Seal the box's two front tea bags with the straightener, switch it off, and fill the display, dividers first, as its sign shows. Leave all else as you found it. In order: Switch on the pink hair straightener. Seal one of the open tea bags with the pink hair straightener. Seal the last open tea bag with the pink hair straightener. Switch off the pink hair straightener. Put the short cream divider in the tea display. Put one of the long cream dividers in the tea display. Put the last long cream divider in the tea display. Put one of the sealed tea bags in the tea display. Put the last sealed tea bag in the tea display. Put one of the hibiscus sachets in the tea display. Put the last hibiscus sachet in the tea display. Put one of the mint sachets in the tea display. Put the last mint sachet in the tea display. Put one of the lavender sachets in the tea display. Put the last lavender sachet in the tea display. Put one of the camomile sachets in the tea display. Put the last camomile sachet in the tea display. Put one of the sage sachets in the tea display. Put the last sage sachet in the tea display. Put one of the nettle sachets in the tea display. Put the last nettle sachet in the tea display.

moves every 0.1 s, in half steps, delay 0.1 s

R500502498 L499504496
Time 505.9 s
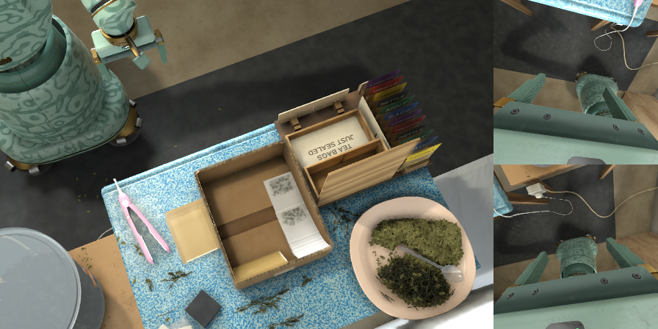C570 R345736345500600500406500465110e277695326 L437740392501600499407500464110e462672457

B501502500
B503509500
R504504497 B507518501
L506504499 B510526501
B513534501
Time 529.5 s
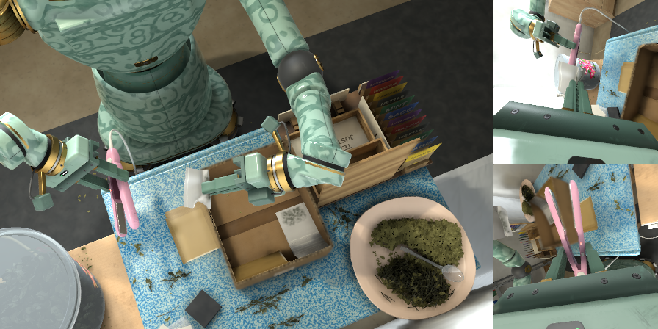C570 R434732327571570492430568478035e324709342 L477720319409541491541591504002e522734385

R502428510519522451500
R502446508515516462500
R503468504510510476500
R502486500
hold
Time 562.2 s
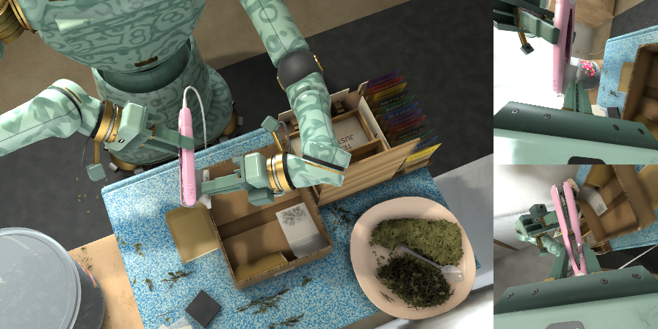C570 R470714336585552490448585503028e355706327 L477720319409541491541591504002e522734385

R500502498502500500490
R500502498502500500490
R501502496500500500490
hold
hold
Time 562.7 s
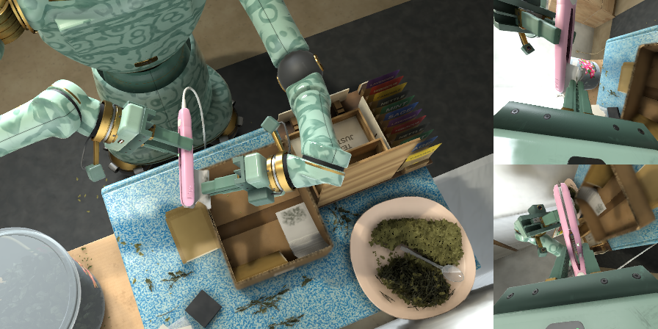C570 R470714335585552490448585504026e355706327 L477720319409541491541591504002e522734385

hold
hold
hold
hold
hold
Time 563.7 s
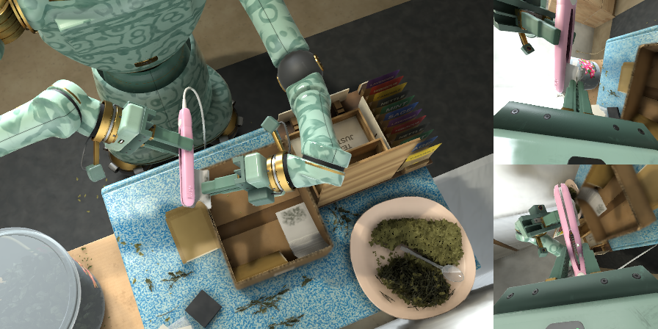C570 R470714336585552490448586504026e355706327 L477720319409541491541591504002e522734385

hold
hold
hold
hold
hold
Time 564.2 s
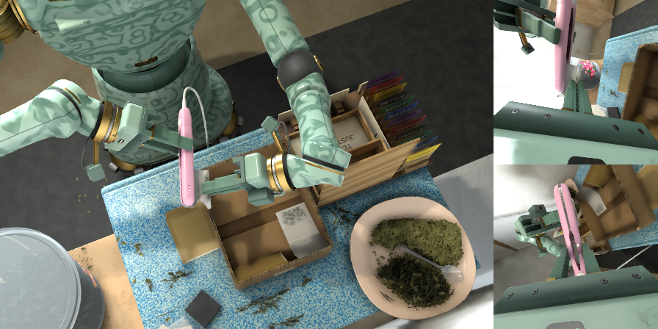C570 R470714336585552490448585504026e355706327 L477720319409541491541591504002e522734385

hold
hold
hold
hold
hold
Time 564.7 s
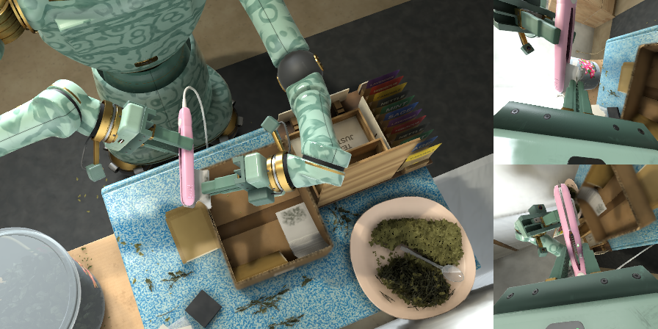C570 R470714336585552490448585504026e355706327 L477720319409541491541591504002e522734385

hold
hold
hold
hold
hold
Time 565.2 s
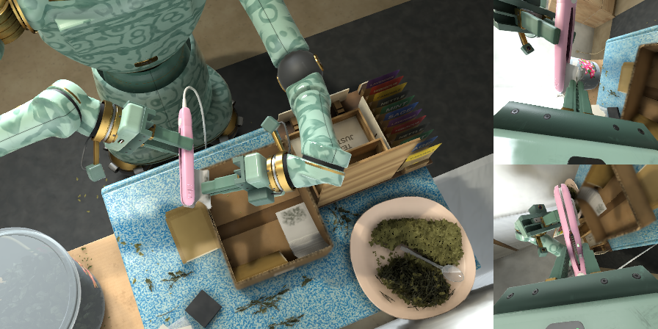C570 R470714336585552490448585504026e355706327 L477720319409541491541591504002e522734385

hold
hold
hold
hold
hold
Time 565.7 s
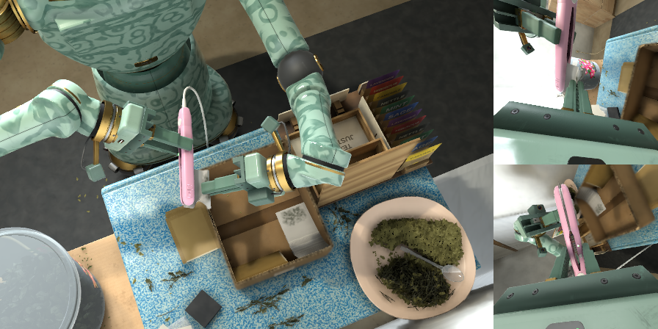C570 R469714336585552490448585504026e355706327 L477720319409541491541591504002e522734385

hold
hold
hold
hold
hold
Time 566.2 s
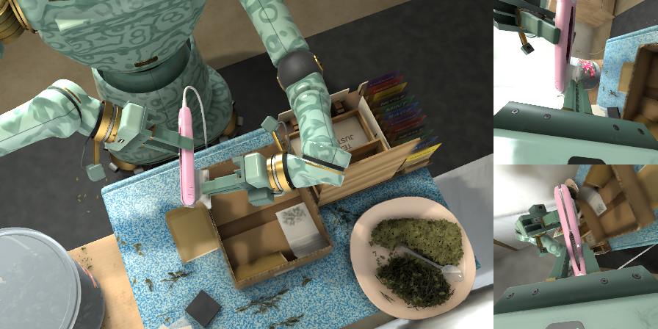C570 R470714336585552490448585504026e355706327 L477720319409541491541591504002e522734385

hold
R502502498500500500510
R502502498500500500508
R502502498
hold
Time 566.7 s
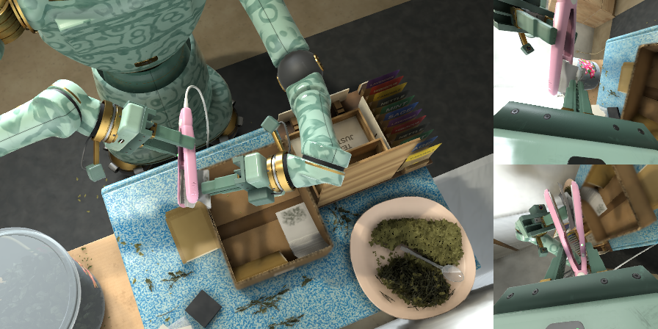C570 R470714336585552490448586503035e355706327 L477720319409541491541591504002e522734385

R489498496
R453480491
R420474485498500498500
R403494484495500495500e394500543
R403522482495498493500
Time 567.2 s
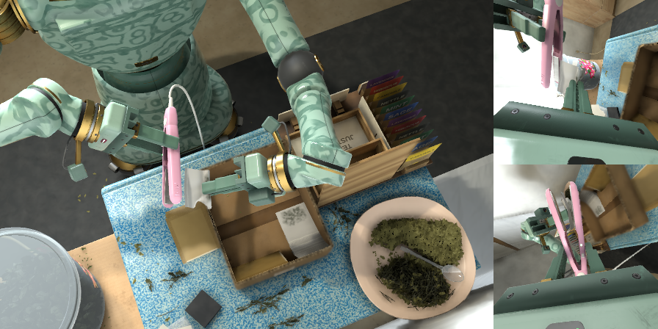C570 R458710334586551489449586502035e340706332 L477720319409541491541591504002e522734385

R403536482494498491500
R409534483494500491500
R433526489495500495500
R460518492
R483512495500498500500
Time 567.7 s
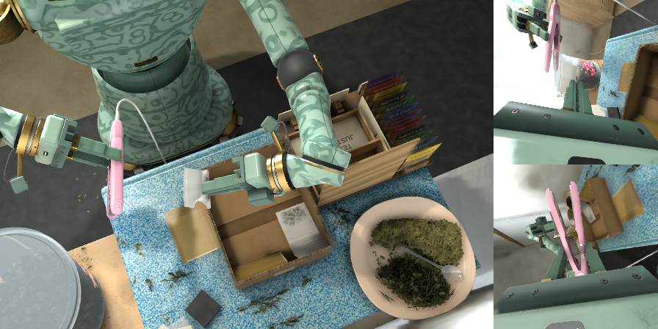C570 R437716330589544487455589498035e319710346 L477720319409541491541591504002e522734385

hold
hold
hold
hold
hold
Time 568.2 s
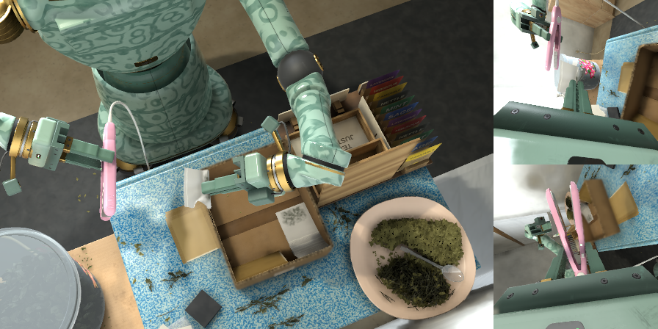C570 R434717330589544488455589497035e317711348 L477720319409541491541591504002e522734385

hold
hold
hold
hold
hold
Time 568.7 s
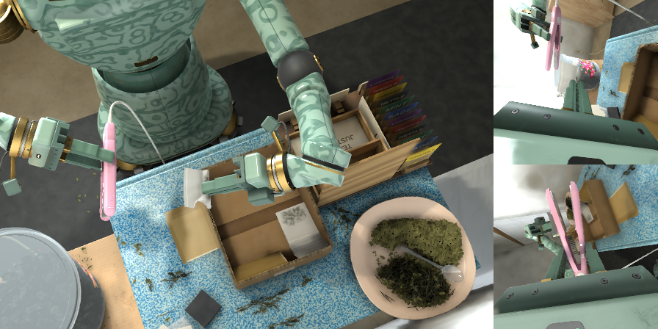C570 R434717330589544487455589497035e317711348 L477720319409541491541591504002e522734385

hold
hold
hold
hold
hold
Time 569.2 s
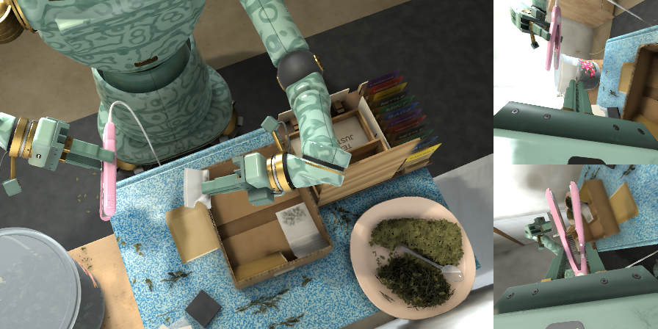C570 R435717330589544488455589497035e317711348 L477720319409541491541591504002e522734385

hold
hold
hold
hold
hold
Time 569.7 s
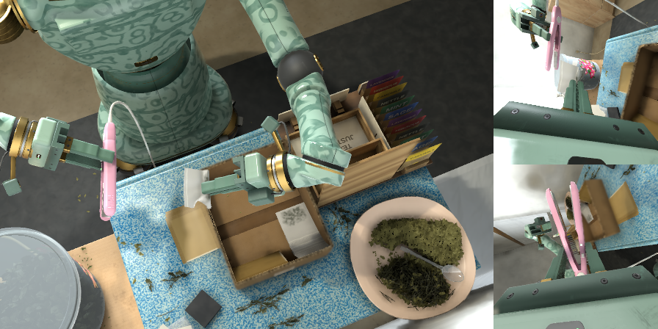C570 R435717330589544488455589497035e317711348 L477720319409541491541591504002e522734385

hold
hold
hold
hold
hold
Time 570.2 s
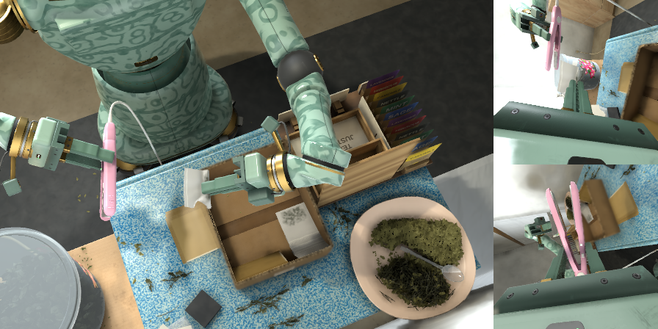C570 R435717330589544488455589497035e317711348 L477720319409541491541591504002e522734385

hold
hold
hold
hold
hold
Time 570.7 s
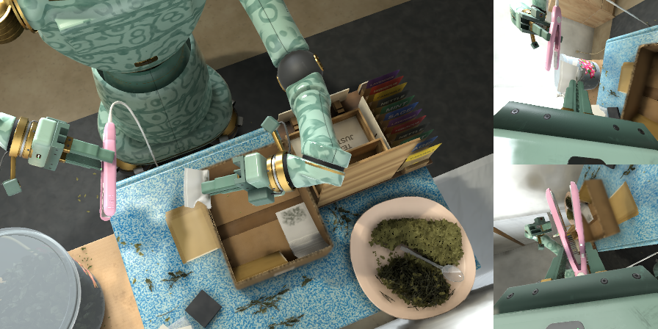C570 R435717330589544488455589497035e317711348 L477720319409541491541591504002e522734385

hold
L506516499513482491500
L510528500525462481500
R502502498 L513534502530452478500
L511534502532452477500
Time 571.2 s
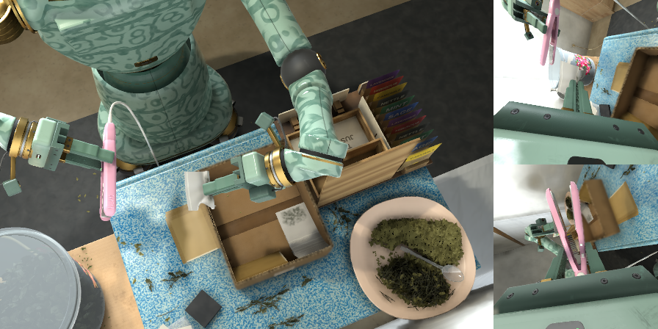C570 R435717330589544488455589497035e317711348 L478723319416550481546586522002e527737389

L513534502532452477500
L513532504530452478500
L515532505531452480500
L516534507531452480500
L516534507532452477500e521468504
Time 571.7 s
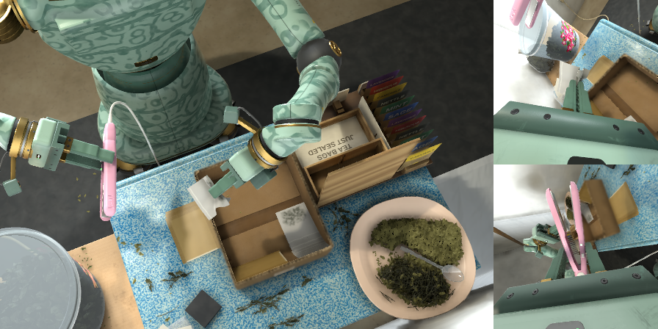C570 R435717330589544488455589497035e317711348 L481730320438571467543567561002e533735393

L514532509532452477500e516460497
L516532509532452477500e513454493
L516534511532452477500
L516536511532452477500
L515538513532452477500
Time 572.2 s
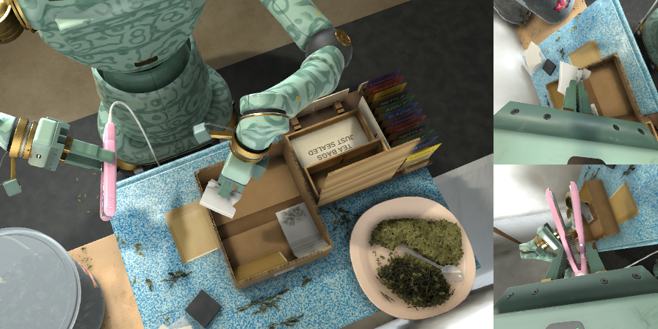C570 R435717330589545488455589497035e317711348 L485739324473592470516535592002e536723391

L515542515533452479500
L513544516533452479500
L514552518532452477500
L512564518530454478500
L507584517523464483500
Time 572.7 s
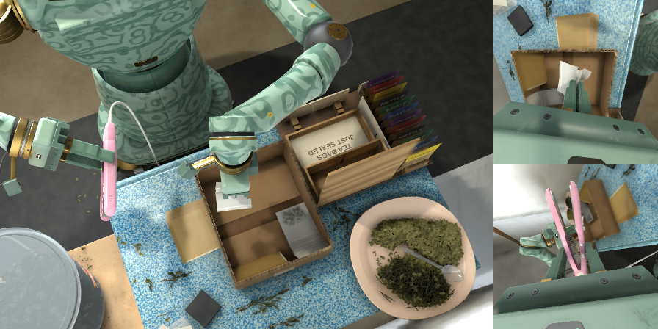C570 R435717330589545487455589497035e317711348 L489749328499600490481509598002e533713387

L503600516514476489500
L498608513507488495500e495562505
L498606509
L497584505
L499556504500500502528
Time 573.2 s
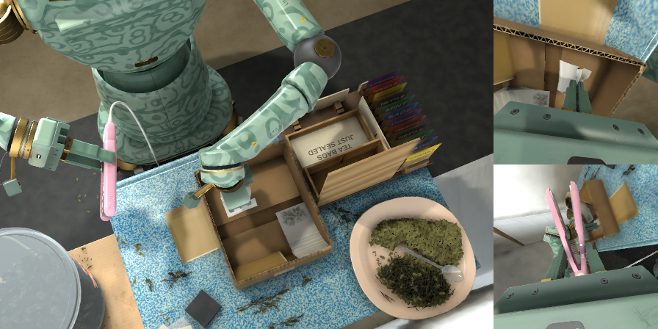C570 R435717330589545488455589497035e317711348 L489777333509600504463500593002e529727387

L498530502
hold
hold
L501496496
L501462494500500498500
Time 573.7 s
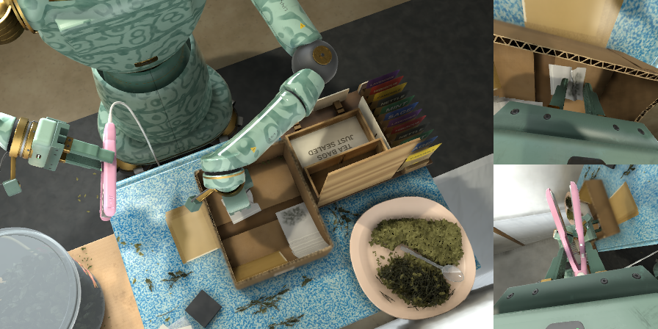C570 R435717330589544488455589497035e317711348 L489782333508600504463500593030e529729387

L507430493501500496500
L536434485506502487500
L571458476510500478470
L592480470511500473500
L596492469511500471500
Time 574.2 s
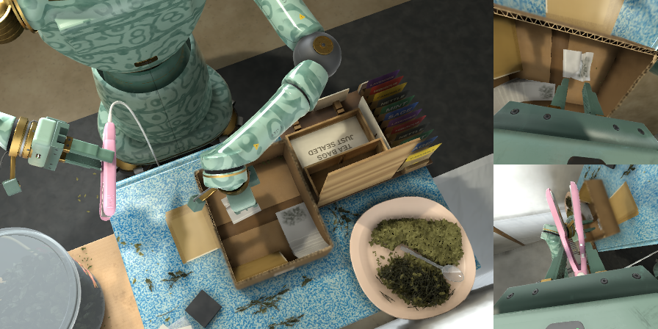C570 R434717330589544487455589497035e317711348 L496768330517598507463500593012e529718384

L581500474510500476500
L557502481507500482500
L530502488502500489500
hold
hold
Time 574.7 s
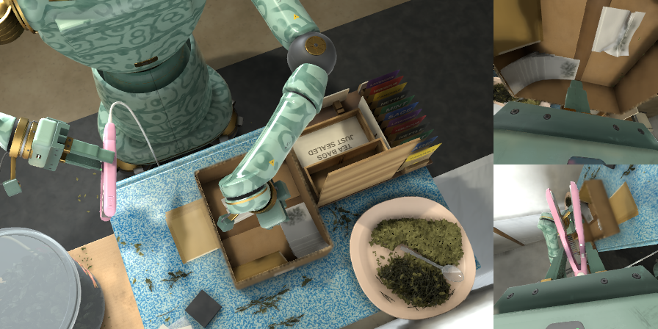C570 R435717330589545488455589497035e317711348 L514767326534593514463500593000e526715382

hold
hold
hold
L509536504
L518566509
L523576512
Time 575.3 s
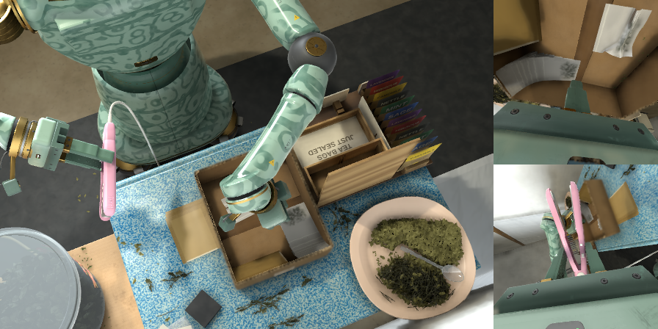C570 R434717330589544488455589497035e317711348 L515771327535593514463500593000e527716383

L522566510e514544522
L518552507e512534518
L509538502
L484522491
L459510479
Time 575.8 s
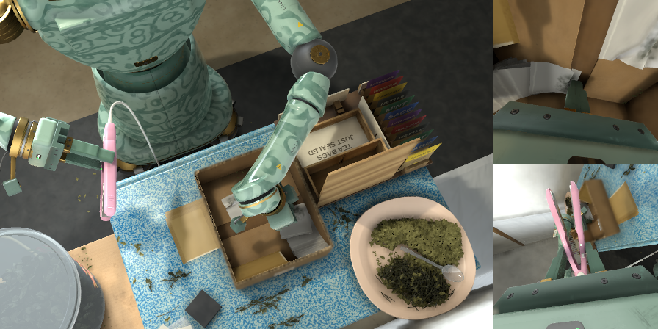C570 R435717330589544488455589497035e317711348 L519784329535593514463500593000e528727386

L444510474
L440510475
L440510475
L446508474501502504500
L467500476497502515500
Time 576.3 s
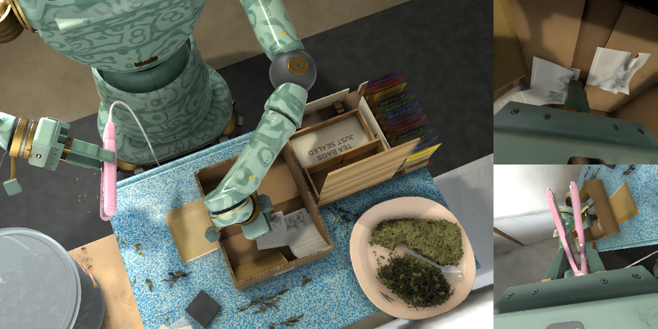C570 R435717330589545487455589497035e317711348 L505784323536592514463500593000e518726380

L491490477491500526500
L509492474485500540500
L510500469481500547500
L510514476485500538500
L507520482490500522500
